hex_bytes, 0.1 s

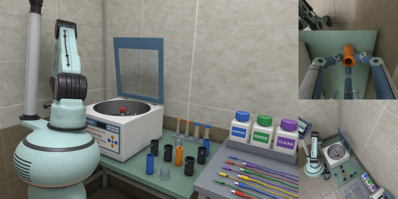R -557 486 1296, 0 100 0, -45 -1 89, 31, tips 0 -23 147, 21 12 147, -20 11 147. Base. Camera 1296, 1 24 97, 100 -4 0

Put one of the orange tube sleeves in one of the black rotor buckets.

7F87F7757800800800E52800800800800800800800800800800800800
